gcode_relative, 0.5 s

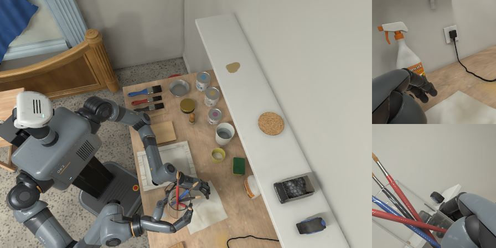R 622 46 1452, 15 99 0, 99 -15 1, 40, tips 17 16 123, 26 74 124, 6 71 124, -15 72 120. L 635 178 966, 44 -21 -87, -79 -55 -27, 77, tips 17 -1 123, 28 -94 125, 6 -94 125, -17 -95 121. Camera 692 -65 2240, -22 39 -89, 86 51 1

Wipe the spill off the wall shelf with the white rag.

T1 G91 G1 X0.0 Y-0.1 Z0.0 A0.0 B0.0 C0.0 S25.3
T2 G91 G1 X29.7 Y-13.8 Z-41.0 A5.4 B15.9 C0.2 S64.7
T2 M100 (thumb) 0.1 -8.1 0.2
T2 M100 (index) -0.6 5.2 0.2
T2 M100 (middle) 0.0 2.1 0.0
T2 M100 (ring) 0.3 4.8 0.0
